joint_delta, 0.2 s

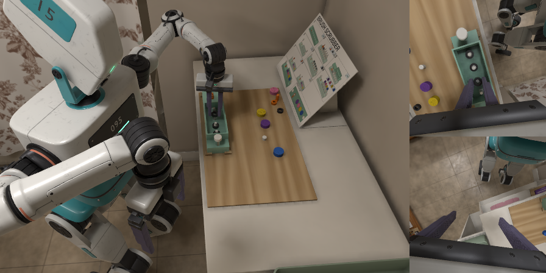R joints 142 37 -113 98 -49 96 -126, 400 -184 284, 0 0 -100, 0 100 0, 128. L joints 76 98 -67 136 -82 95 -32, 274 380 79, -1 0 -100, -94 -34 1, 25. Torso joints 272. Base. Camera 641 -458 926, -30 61 -73, 91 42 -2

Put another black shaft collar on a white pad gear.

L494506494508487486501476 B500500500
